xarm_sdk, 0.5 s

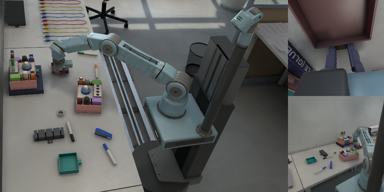R 627 -419 20, 0 -9 -100, -100 2 0, 21. Base. Camera 774 1123 1313, -32 -67 -67, -94 28 16
arm.set_servo_cartesian([627.1, -418.7, 19.9, -179.9, -5.3, -91.0])
arm.set_gripper_position(254)
base.move(0.0, 0.0, 0.0)

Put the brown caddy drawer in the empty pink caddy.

arm.set_servo_cartesian([627.8, -418.0, 34.9, -179.9, -5.3, -91.5])
arm.set_gripper_position(0)
base.move(0.0, -0.1, 0.0)
